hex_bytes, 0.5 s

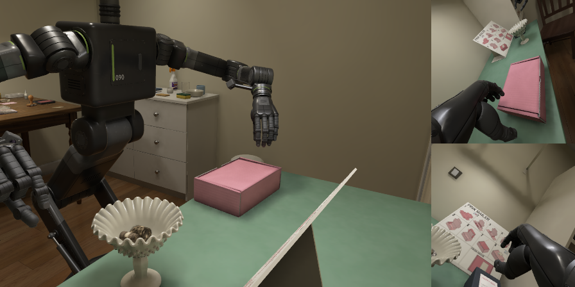R -235 222 405, 67 65 -36, 57 -76 -32, 17, tips 15 24 124, 16 69 125, 6 43 74, -10 40 67, -22 39 60. L 143 290 1016, 0 100 -10, -2 10 99, 75, tips 15 -1 125, 21 -92 125, 4 -92 125, -12 -92 122, -28 -92 108. Base. Camera 1209, 1 29 96, 100 -3 0

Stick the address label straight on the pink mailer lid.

6565BA8757357C3835D3880080080080080080080080080080080080080080080071E8A87D082781196638F800800800800800800800800800800800800800800800800800800
